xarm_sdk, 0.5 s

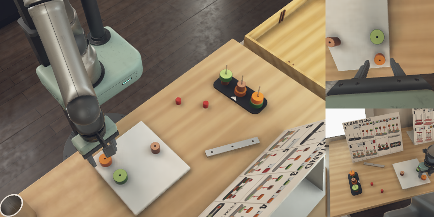R 381 -132 872, 1 0 -100, 0 -100 0, 60. Camera 905 -278 1781, -48 33 -81, 65 76 -7
arm.set_servo_cartesian([381.4, -131.8, 871.8, -179.9, -0.3, 0.2])
arm.set_gripper_position(466)

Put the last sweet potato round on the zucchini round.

arm.set_servo_cartesian([383.1, -131.3, 852.1, -179.8, -0.2, -0.2])
arm.set_gripper_position(263)
